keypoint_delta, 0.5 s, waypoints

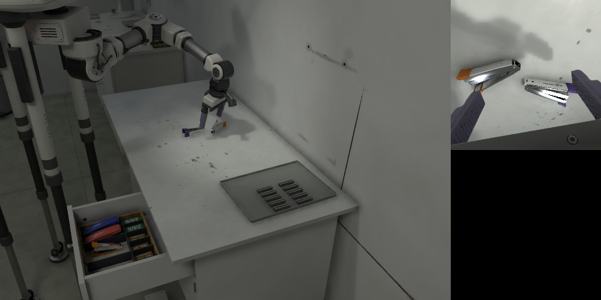R -59 729 1495, -22 96 17, -56 2 -83, 105. Base. Camera 942, 0 50 86, 100 0 0

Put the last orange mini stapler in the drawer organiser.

R525499559459501497526500465 B500500500
